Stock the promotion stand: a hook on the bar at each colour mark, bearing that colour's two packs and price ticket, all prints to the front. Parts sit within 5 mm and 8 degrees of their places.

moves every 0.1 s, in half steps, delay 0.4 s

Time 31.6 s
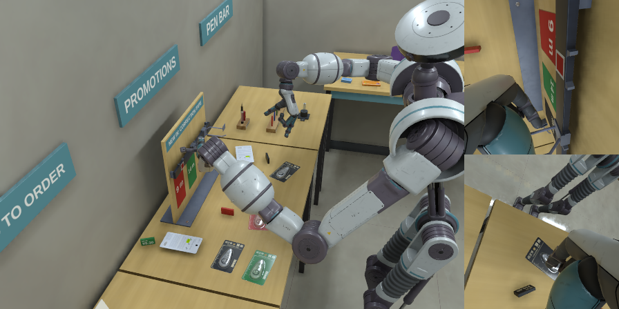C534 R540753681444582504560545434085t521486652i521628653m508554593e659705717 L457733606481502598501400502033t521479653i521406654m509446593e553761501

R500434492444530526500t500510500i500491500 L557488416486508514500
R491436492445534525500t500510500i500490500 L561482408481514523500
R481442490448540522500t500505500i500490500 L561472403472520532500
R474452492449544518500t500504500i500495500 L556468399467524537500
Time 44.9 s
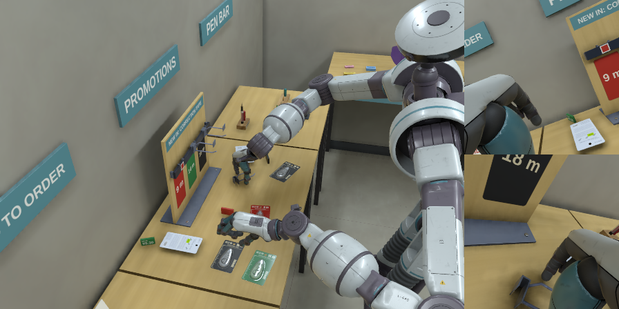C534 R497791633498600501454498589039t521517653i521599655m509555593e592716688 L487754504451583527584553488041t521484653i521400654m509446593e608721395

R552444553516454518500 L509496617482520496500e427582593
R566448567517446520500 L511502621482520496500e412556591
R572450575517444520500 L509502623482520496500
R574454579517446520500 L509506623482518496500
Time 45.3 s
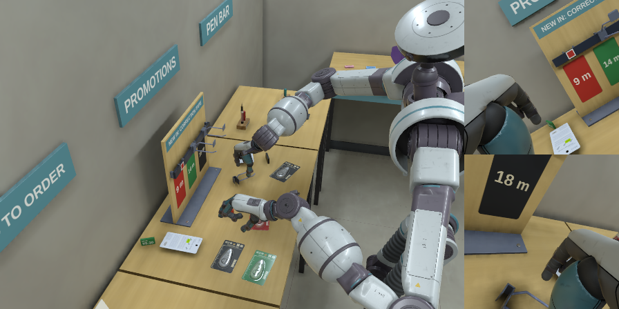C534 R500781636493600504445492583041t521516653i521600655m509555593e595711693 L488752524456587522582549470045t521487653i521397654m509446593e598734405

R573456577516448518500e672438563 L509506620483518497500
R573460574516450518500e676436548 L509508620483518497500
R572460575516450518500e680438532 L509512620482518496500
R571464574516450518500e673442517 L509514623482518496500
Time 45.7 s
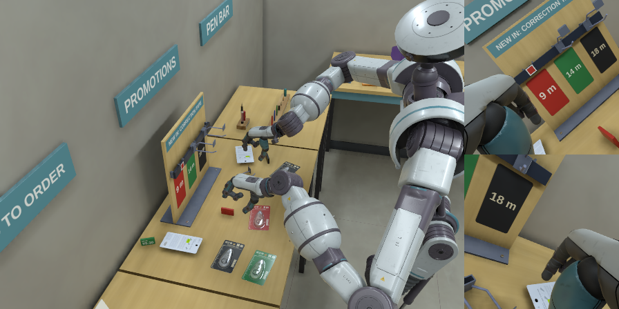C534 R513770651476596512420473554041t521516653i521600655m509555593e620700710 L490753549461591515578541452045t521487653i521397654m509446593e581748425

R566470570514450517500 L509520623482518496500
R558472564513454515500 L508520624483518497500
R548474557513458515500 L506520623484518496500e451498614
R538484542509466511500 L508528622484518496500e457492611
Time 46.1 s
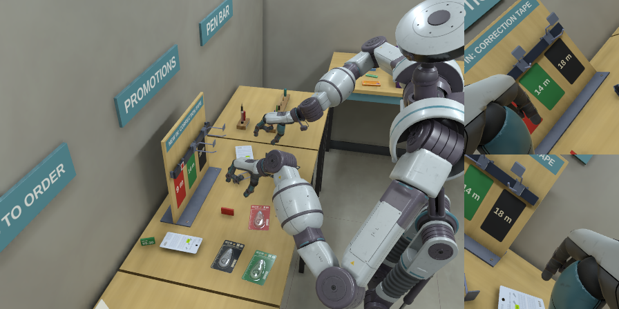C534 R527760666459590513412457519041t521515653i521600655m509555593e656687721 L492755575464593507571532437045t521487653i521397654m509446593e565755449

R525492529506478506500 L508534619483518497500
R513498515503488503500 L508544616482520496500
L508552613482520496500
L507560599484518496500
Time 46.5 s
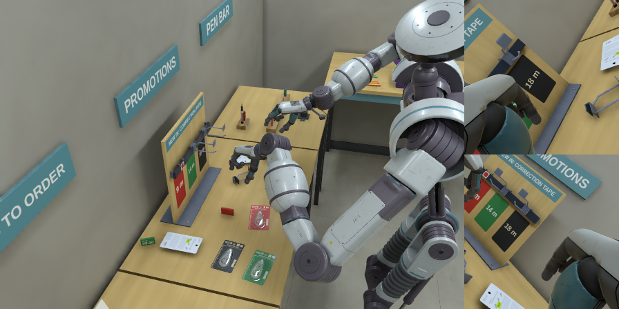C534 R538754678446584507416447486041t521515653i521600655m509555593e684678720 L494759601467594499563521425045t521487653i521397654m509446593e553757474

L508572580487516499500e491490567
L505568555492510500500e491488538
L503554528496506499500e497496517
L502534510e504504504
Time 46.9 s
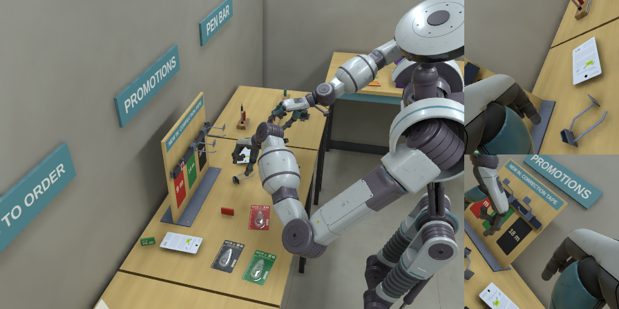C534 R540753680443582505419446478041t521515653i521600655m509555593e690675719 L496769625469594490552508415045t521487653i521397654m509446593e546755498

hold
R500500500 L499502499
hold
Lt500499500i500501500
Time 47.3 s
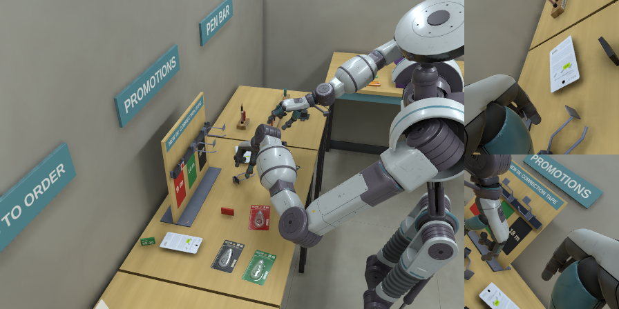C534 R540753681444582505419446478041t521515653i521600655m509555593e690675719 L497782635469594485546501411045t521487653i521397654m509446593e545753509

L500508500t500495500i500504500
L497520500t500494500i500505500
L496528499i500505500
L496530499t500496500i500505500
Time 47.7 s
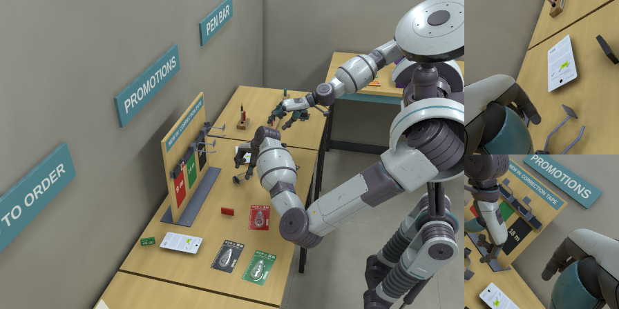C534 R540753680443582505419446478041t521515653i521600655m509555593e690675719 L497783635469594486546502411045t521487653i521397654m509446593e545753508

L496524499t500496500i500505500
L499518499i500505500
L500510500t500496500i500505500
Lt500496500i500505500
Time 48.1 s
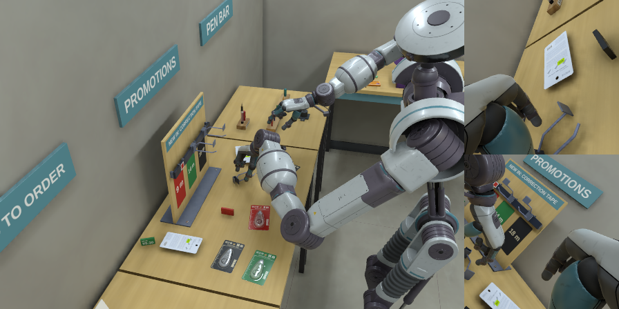C534 R540753680444582505419446478041t521515653i521600655m509555593e690675719 L497787635469594486546502411037t521482653i521402654m509446593e546754508

Lt500496500i500505500
Lt500496500i500505500
Lt501496500i501505500
Lt501500500i500501500
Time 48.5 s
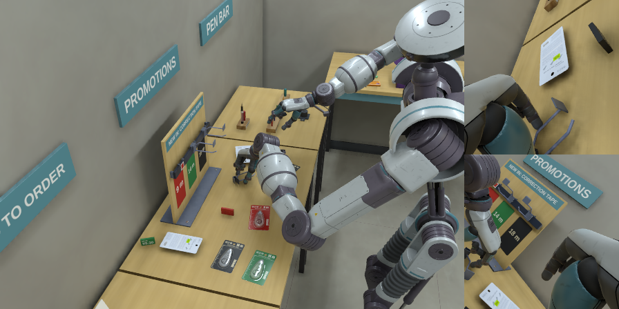C534 R540753680443582505419446478041t521515653i521600655m509555593e690675719 L496790635469594486546502411030t521478653i522409655m509446593e547756508

Lt501497499i501503499m500500499
Lt501493499i501506499m500500496
hold
Li500506499m500500496
Lt500493499i500507499m500500496
L500484497501502501500i501507499m500500496
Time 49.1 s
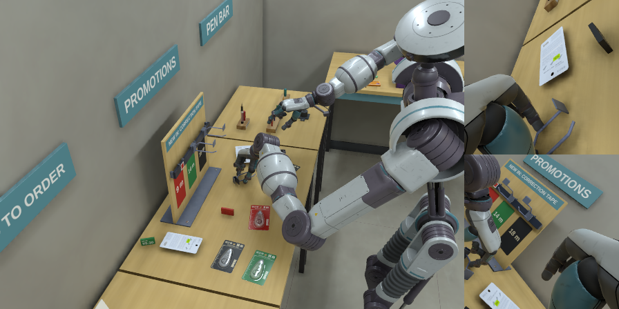C534 R540753680443582505419446478041t521515653i521600655m509555593e690675719 L496790635469594486546502411025t521475653i523413654m509446592e547756508

L501456496503502500500m500500496
L505424489508502500500t501494499i501506499m500500496
L512406479516506501500t501495499i501505499m500500496e485486458
L522400460526510502500m500500498e492492425
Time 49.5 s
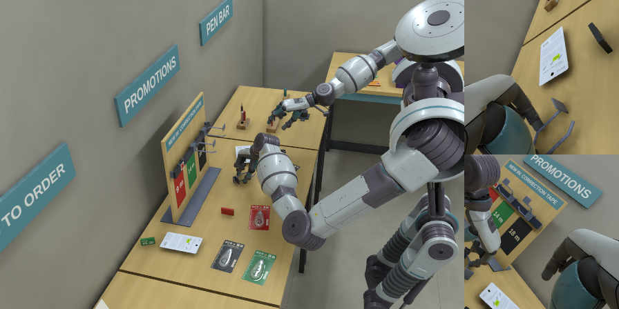C534 R540753680443582505419446478041t521515653i521600655m509555593e690675719 L496790635469594486546502411024t521474653i522413655m509445586e547756508

L530396443533512504500i500505499e504498398
L534400427538514504500t500494499i500506499
L537404419542516502500t500493499m500499499
L534414410545518502500i501507499
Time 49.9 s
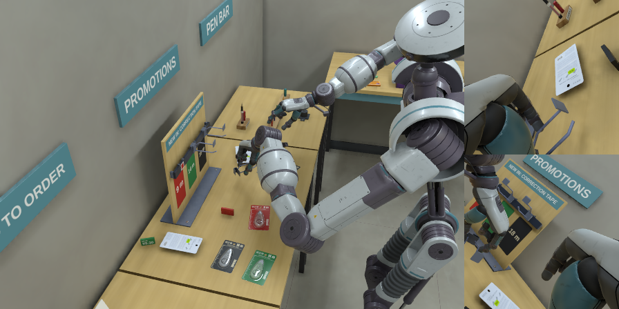C534 R540754681443582505419446478041t521515653i521600655m509555593e690675719 L498774632467594495543510410024t521474653i523414655m509445581e545754503

L528420405548518502500m500499498
L515428404550518503500
L501436407550520503500
L489446417547518503500
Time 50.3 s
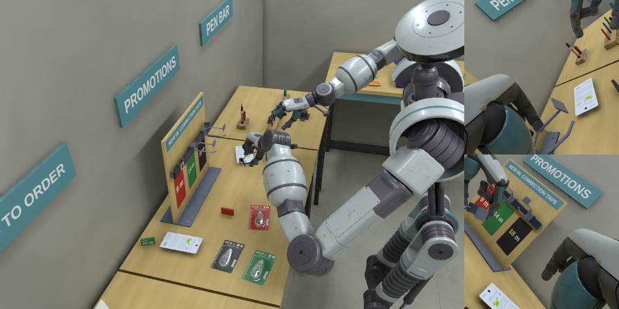C534 R540753680443582505419446478041t521515653i521600655m509555593e690675719 L506752618466590526532537413024t521474653i522414655m509445581e548754479

L478456428544516503500
L474470447535514501500
L471480461525508500500
L474488472518506501500
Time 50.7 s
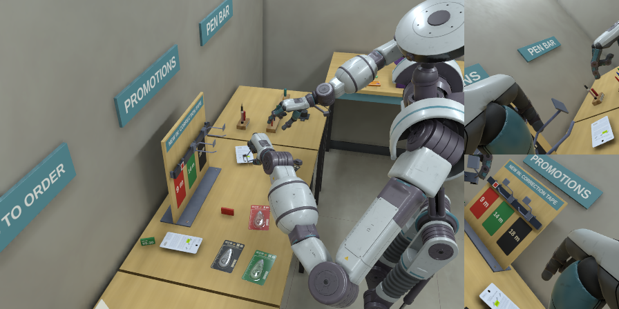C534 R540753680443582505419445478041t521515653i521600655m509555593e690675719 L508737599469575559519565427024t521474653i522414655m509444579e559749446

L474490475518506501500e456384465
L466486469518504501500e460392475
L464488468521508501500i501505499e467416488
L443484464528510502500t500496500i500503500m500501501e470438502
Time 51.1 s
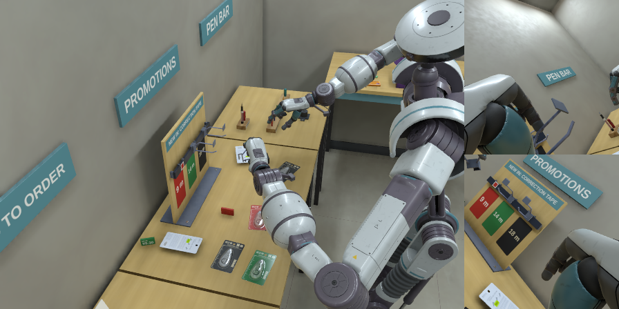C534 R540753680443582505419446478041t521515653i521600655m509555593e690675719 L504730590474559576513581442024t521474653i522414655m509444579e558729427

L423484459535514504500t500495499i500504499m500501503e469464518
L400486459541516504500i501505499e461492537
L385494464541516504500t501494499i501506499m500500501e454518562
L375500474541516504500t501493499i501506499e446536584
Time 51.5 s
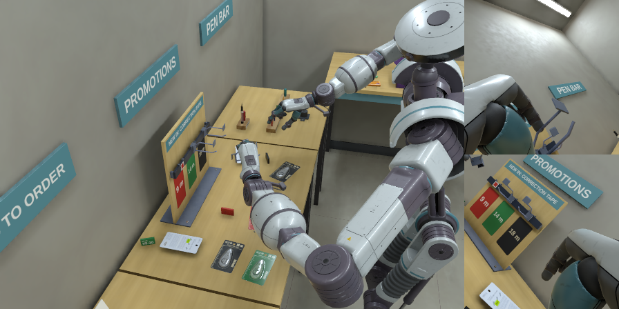C534 R540753680443582505419446478041t521515653i521600655m509555593e690675719 L497727584477546586509589455024t521474653i523414655m509444579e550708421

L374502484540514505500t501492499i501507499m500499498e444546604
L384516496531510502500e448550611
L398514505524506501500m500500498e457542608
L427512510514502500500e469528584
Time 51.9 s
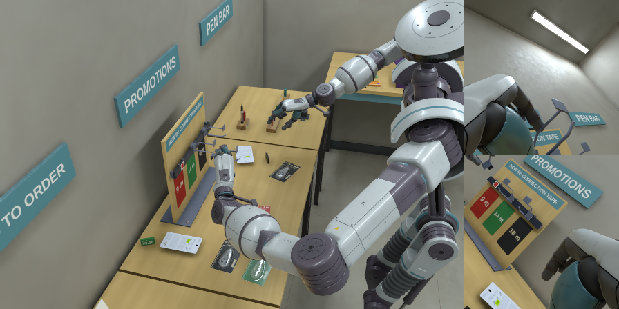C534 R540753680443582505419446478041t521515653i521600655m509555593e690675719 L476723576487519597502598481024t521474653i523414655m509445582e543705428

L454514511506498500500e481518554
L476508507
Lt500494499i500506499
Li500505499
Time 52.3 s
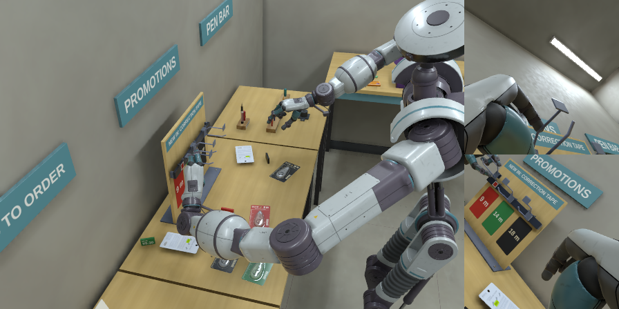C534 R540753681444582505419446478041t521515653i521600655m509555593e690675719 L454724574496499600500600501024t521474653i523414655m509444579e532713450

Lt500496500i500503500m500500502
L499500501m500500504
Lm500501504
L499500501m500501503
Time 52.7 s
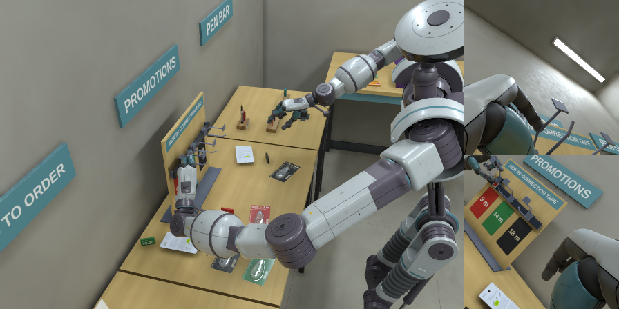C534 R540753680443582505419446478041t521515653i521600655m509555593e690675719 L450725576495498600500600502024t521474653i522414655m509445579e529715457

L499500501
hold
hold
L494504500
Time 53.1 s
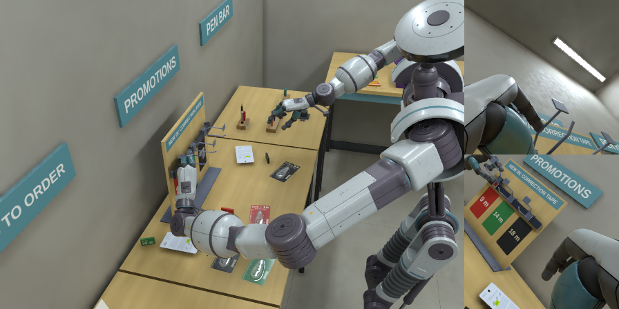C534 R540753681443582505419446478041t521515653i521600655m509555593e690675719 L450725576495498600500600502024t521474653i522413655m509445583e529715457

L492508500500502503500
L494512500
L499516501
L500520500
L500520500
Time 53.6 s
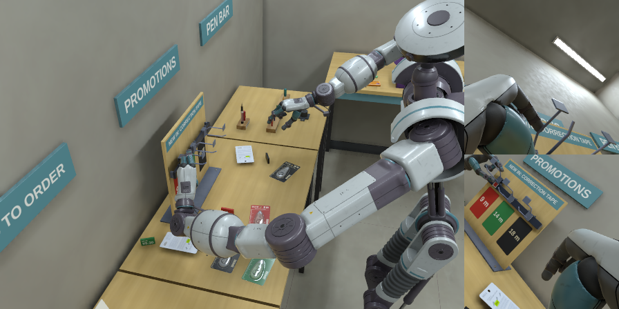C534 R540753680443582505419446478041t521515653i521600655m509555593e690675719 L449725576495498600500600502024t521474653i522413655m509446584e529716458

L500518500
L500516500
hold
L500502500
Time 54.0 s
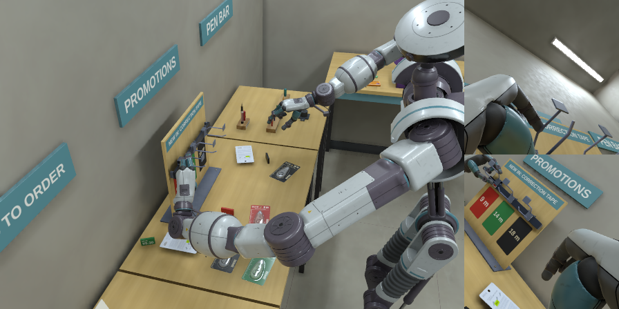C534 R540753680444582505419446478041t521515653i521600655m509555593e690675719 L448729576496498600499600502024t521474653i522413655m509446584e529717461

hold
hold
hold
hold
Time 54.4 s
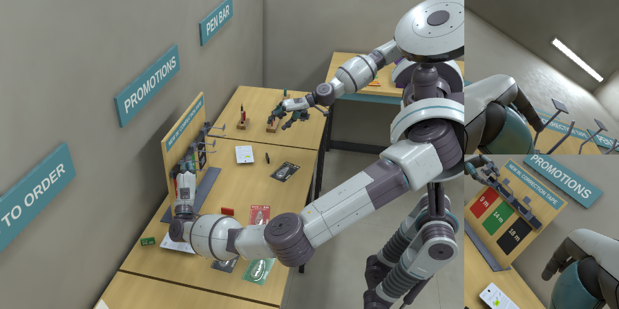C534 R540753680444582505419446478041t521515653i521600655m509555593e690675719 L448732576496498600499600502024t521474653i522413655m509446584e529719462

hold
L501500499
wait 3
Ri500502500m500500501
Rt500493501i502509501m499501514
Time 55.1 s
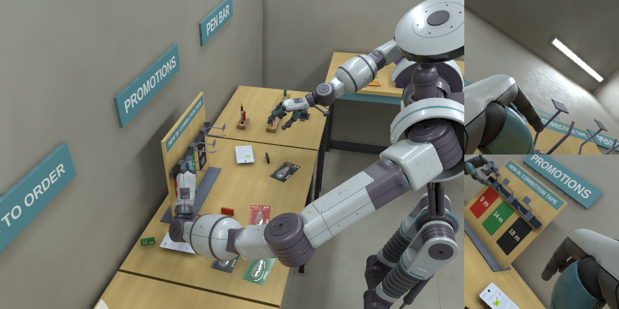C534 R540753680443582505419446478041t521515653i521600655m509555593e690675719 L448732576496498600499600502024t521474653i522413655m509446584e529719462

Rt500483501i505517501m498513538
Rt500476499i507524499m499548555
Rt500479498i510520498m501571544
Rm502551520
Rm502528502
Rt500499500m501512499
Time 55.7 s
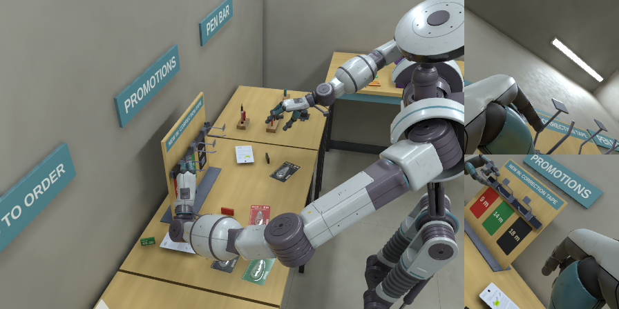C534 R540753680443582505419446478064t521503655i525614656m507561622e690675719 L448732576496498600499600502024t521474653i522413655m509446584e529719462

hold
hold
Lt500498500i500502500m500500501
Lt500499500i500501500m500500501
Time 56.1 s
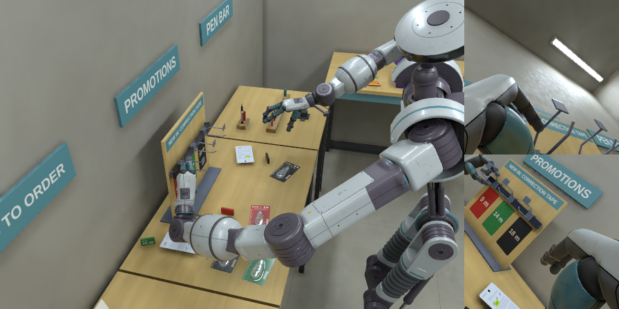C534 R540753680443582505419446478119t521487652i533628654m509624655e690675719 L448732576496498600499600502024t521474653i522413655m509446584e529719462

Lt500501500i500499500m500500499
Lm500500499
Lt500501500i500499500
Lt500501500i500499500
Lt500505500i499495500
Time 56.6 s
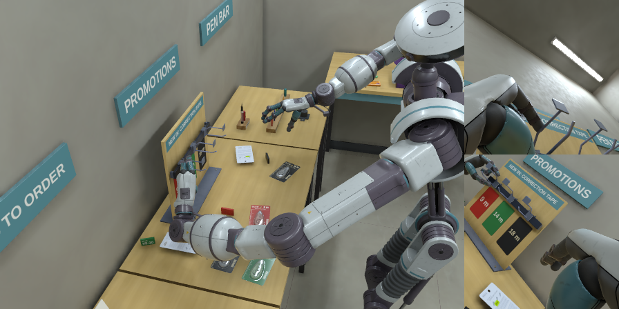C534 R540753680443582505419446478119t521486652i533628654m509630654e690675719 L448732576496498600499600502025t521475654i522413655m509446585e529719462

Lt500505500i499493500m500500504
Lt501503500i500495499m500500507
Lt501500500i500498499m500500507
Lt501498500
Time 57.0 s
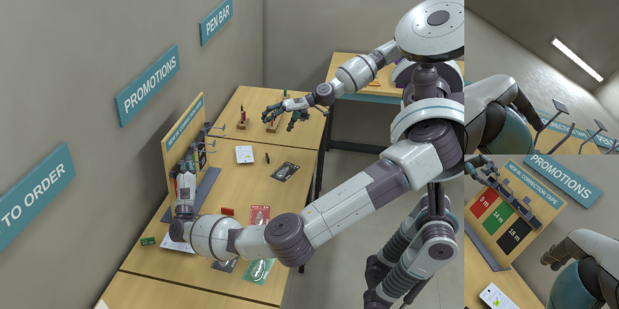C534 R540753680443582505419446478119t521486652i533628654m509630654e690675719 L448732576496498600499600502027t521476654i522411655m509446584e529719462

Lm500500502
Lt500499500m500500502
hold
Li500501500
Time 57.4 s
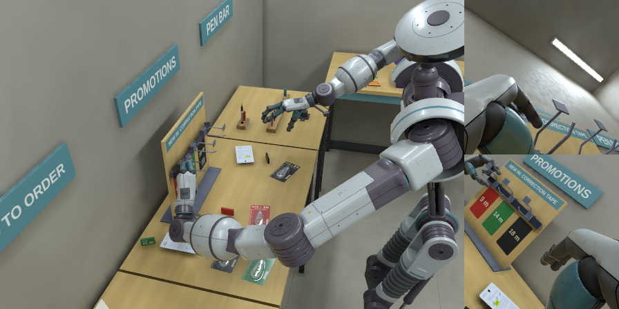C534 R540753680443582505419446478119t521486652i533628654m509630654e690675719 L449732576496498600499600502033t521480654i522405655m509446591e529719462

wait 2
R517502491491500492500t500507501i500497500m500497500 L502500477t500503500i500497500
R532504484486498483500t500511501i500494500m500493500 L508502455497500500500t500506500i500494500
R542504479484496482500t500512501i500492500m500490500 L524500435493504499500
R542504477484496482500t500511500i501493499m500489500 L547500426487506496500e525460413
R536508477486498483500t500511500i501492499m500489500 L568500418473510493500
R531512480487498485500t500511500i500491500m500490500 L582500415460512492500
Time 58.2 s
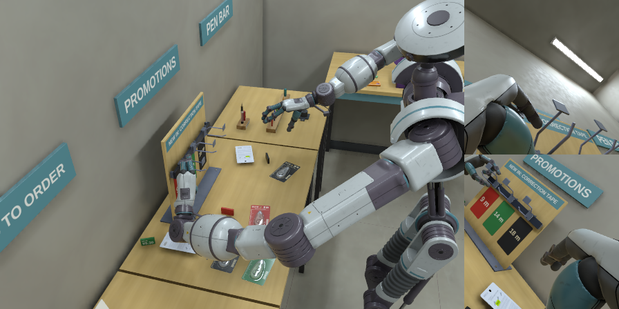C534 R542754680445584503418447480119t521488652i533626655m509630654e691675719 L449732574496498600499600502032t521479654i522405654m509446593e529719461

R527516484487498485500t500511500i500490500m500490500 L590504415452510490500
R520514486486498486500t500511500i500490500m500490500 L595506416450506488500
R515512487487498487500t500511500i500490500m500489500 L595506416450500488500
R511512488490498487500t500510500i500490500m500489500 L595510416450496491500
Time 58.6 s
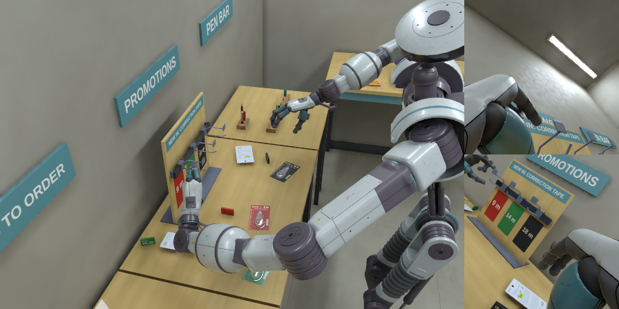C534 R550755675456590492412456483091t521504653i534615655m509616654e695672717 L457733559499508600501600492040t521484653i522400654m509446593e535711443

R505514489490498487500t500508500i500489500m500489500 L593514415449488492500
R501514490488498489500t500508500i500489500m500489500 L589518414450480494500
R496516490487498487500t500499500i500499500m500499500 L578524414450470497500
R489518492487498485500t500504499i500498499m500498499 L562528415452460501500
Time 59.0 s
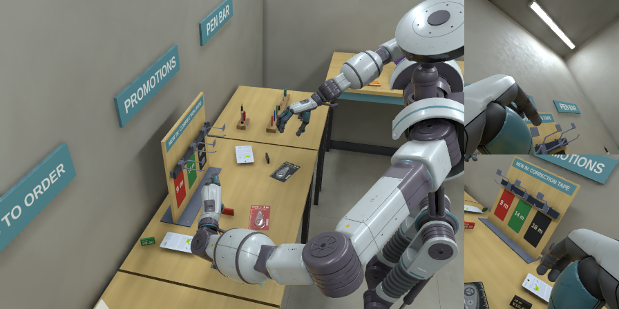C534 R555758671465592483408463486065t521518653i534602655m509603654e696670717 L477736542504542591508590458040t521484653i522400654m509446593e550693416

R472526495483498480500t500499500i500497500m500498500 L533532423456450508500
R459532496480498478500t500503500m500496500 L506532436463448512500
R462524499486498483500t500500501i500501500m500501500 L491522463478466509500
R475512500493498493500t500505500i500499500m500499500 L487510485490484504500
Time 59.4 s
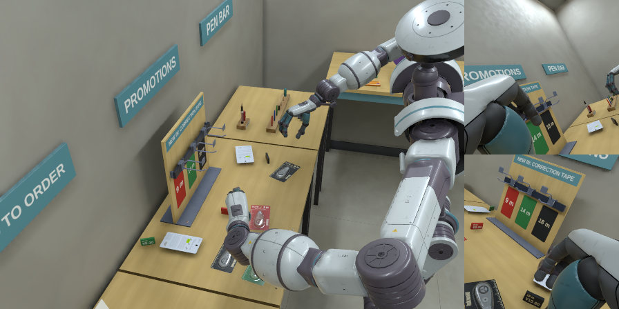C534 R556761669474593475406470487044t521526653i534591655m509591654e693672718 L495742523494571570521570431040t521484653i522400654m509446593e575679395

R486506500497500497500t500502500m500498500 L490506496496492504500
R492506500497500497500t500502499m500498500 L496506496497494503500
R492504500497500497500t500499500m500499500 L497502494499496501500
R490506502497500497500 L494504494499494501500
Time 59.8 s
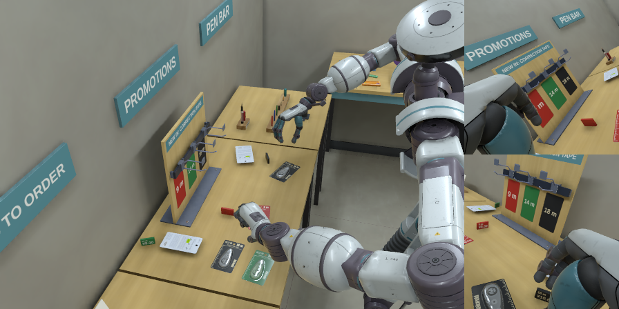C534 R550766667487592463402481488041t521527653i534589655m509589654e684681720 L497748508470585544542553426040t521484653i522400654m509446593e593673387

R489506503497500497500 L491504497499494504500e504508501
R487506502497500497500e496504501 L493504499499494504500e504514499
R489506500499498496500e489512500 L494504497
R489500500 L494502497497494503500
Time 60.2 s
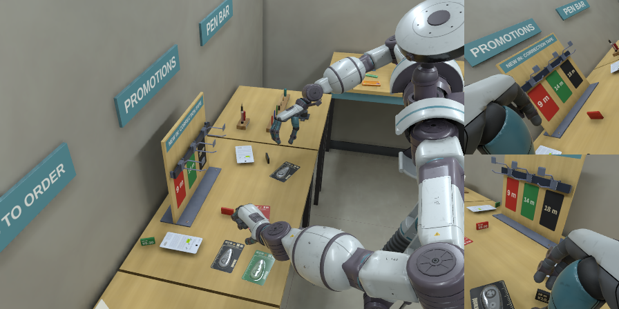C534 R547768667489591461402484488038t522530653i534588655m509588654e681683720 L495749507467585541544553427040t521484653i522400654m509446593e593674387

R492512500497500497500 L497514494497492500500
R490506502497500497500 L494508497499494501500
R490506502496500496500 L491504497500494503500e503510500
R489506500 L491504497499494504500e501508501
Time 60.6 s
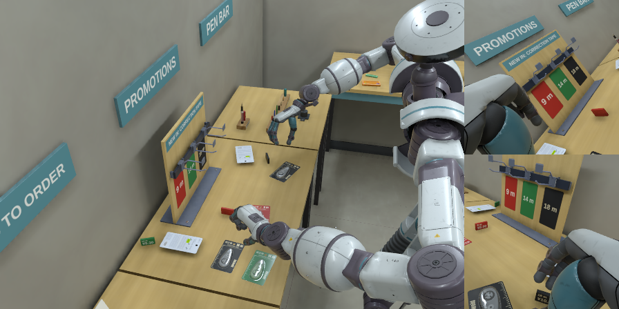C534 R545768668491591459402485488039t521529653i534587655m509588654e678685720 L494749507463584539545553429040t521484653i522400654m509446593e594675387

R489506500497500497500 L491504497499492504500
R490506502499500496500 L494504497499492501500
R489506503497500497500 L494504497499494501500
R487506502497500497500 L494504497497496503500
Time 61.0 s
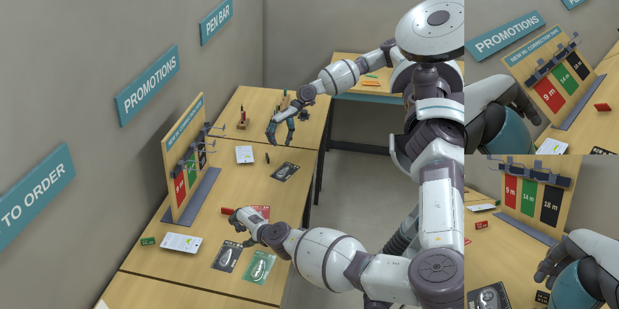C534 R543770668494590457402488488039t521528653i534587655m509588654e676688720 L493751506461585536548552430040t521484653i522400654m509446593e595677387

R489506500497498497500 L494502497497494503500
R466522503491498492500 L486506495499488504500
R439546508486498483500 L477510492502482507500
R436554508486498483500 L479510496502486507500
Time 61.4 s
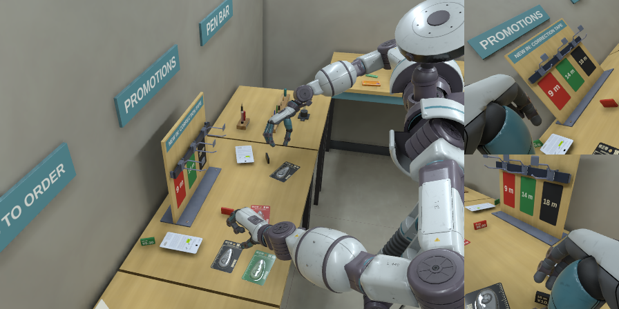C534 R541771668496589455401490488039t521528653i534587655m509588654e673690720 L491752505458585533551552431040t521484653i522400654m509446593e594678387

R455544506491498489500 L486504500
R480524503 L497500500
R499506499500500500500
hold
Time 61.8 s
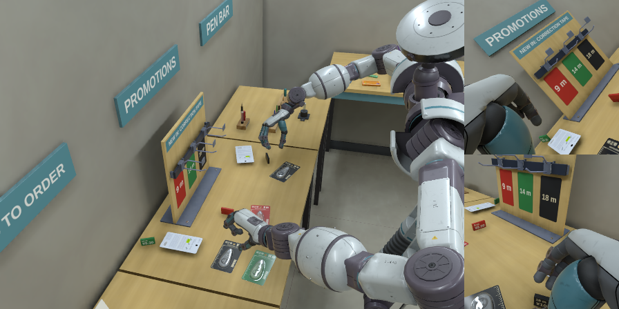C534 R534776668503586450401495487039t521528653i534587655m509588654e664698719 L488753503453583529555553436040t521484653i522400654m509446593e592676388

hold
hold
hold
hold
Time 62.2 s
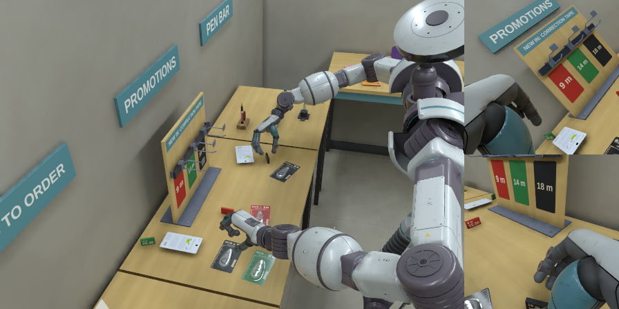C534 R528782669508584446401500486039t521528653i534587655m509588654e657704717 L486754503451582528555555437040t521484653i522400654m509446593e590676388

R499500501 L500500500
hold
hold
hold
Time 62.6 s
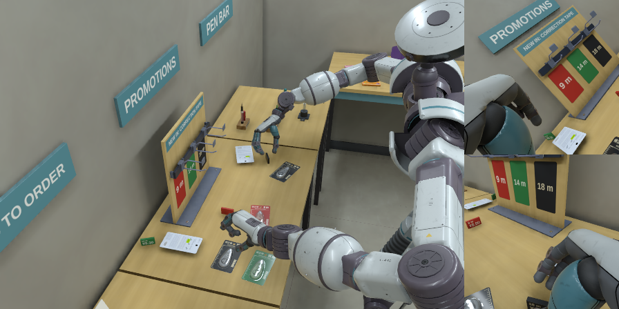C534 R528782669507584446401500486039t521528653i534587655m509588654e657704717 L486754503451582528555554437040t521484653i522400654m509446593e590676388

R499510499t500502500i500497500m500498500
R496520499t500505500i500495500m500496500
R496524499i500495500m500496500
R497522500t500504500i500495500m500496500
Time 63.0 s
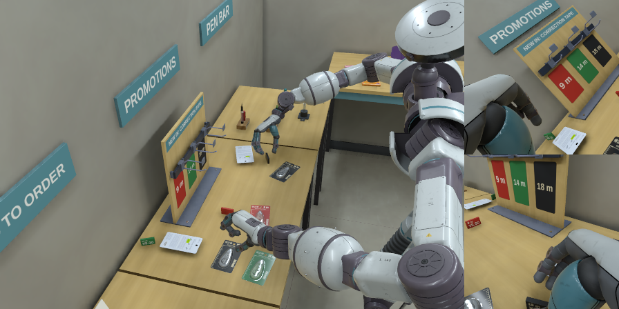C534 R528782669507584446401500486039t521528653i534587655m509588654e657704717 L486754503451582528555555437040t521484653i522400654m509446593e590676388

R497522500t500504500i500495500m500496500
R499520499t500504500i500495500m500496500
R500514500t500504500i500495500m500496500
R500508500t500504500i500494500m500496500
